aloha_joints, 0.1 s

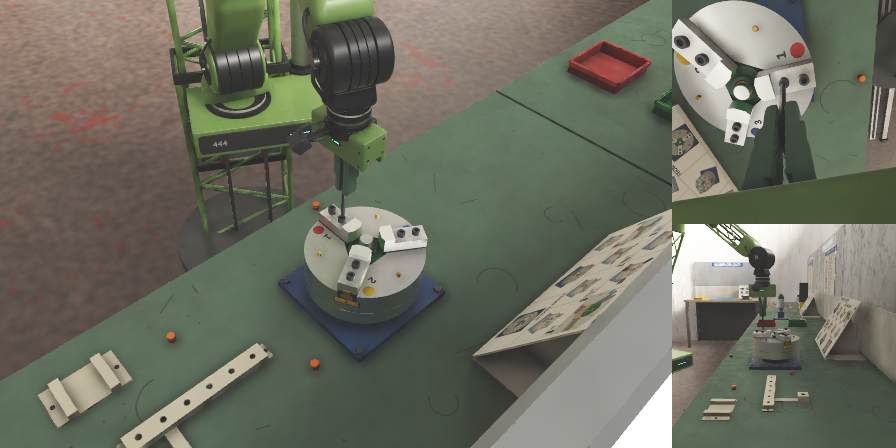R joints -9 20 107 0 52 70, 729 101 196, 0 0 -100, -88 -48 0, 5. Torso joints 567. Base. Camera 1393 -103 838, -67 19 -72, 25 97 2
[-0.149, 0.352, 1.869, 0.004, 0.916, 1.218, 0.05, 0.567, 0.000, 0.000, 0.000]

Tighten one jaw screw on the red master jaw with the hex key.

[-0.147, 0.351, 1.870, 0.005, 0.918, 0.864, 0.00, 0.567, 0.000, 0.000, 0.000]
